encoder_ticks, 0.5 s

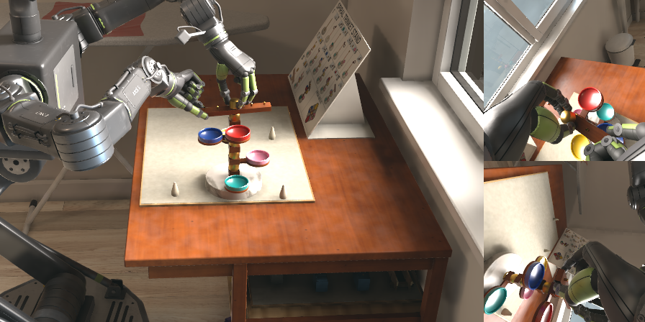R joints 107 47 -93 131 69 -40 -18, 423 -18 215, 72 16 -67, -21 98 1, 9, tips 17 30 124, 17 63 125, 7 45 62, -11 43 56, -22 42 51. L joints 115 24 -94 100 83 -71 57, 496 -3 238, 0 1 -100, -92 39 0, 17, tips 16 -30 125, 24 -62 125, 6 -62 126, -10 -41 58, -21 -40 53. Torso joints 293. Base. Camera 608 -1557 982, -5 86 -50, 100 7 2
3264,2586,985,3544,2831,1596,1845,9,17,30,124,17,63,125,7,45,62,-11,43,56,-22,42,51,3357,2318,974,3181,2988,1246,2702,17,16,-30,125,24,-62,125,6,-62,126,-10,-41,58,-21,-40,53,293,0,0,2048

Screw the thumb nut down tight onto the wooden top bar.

3263,2585,984,3543,2829,1596,1846,0,18,52,116,19,42,117,7,45,62,-11,43,55,-22,42,51,3216,2336,1115,2998,3303,1261,1856,2,16,-53,117,22,-52,122,5,-49,121,-10,-43,56,-21,-41,51,294,0,0,2048
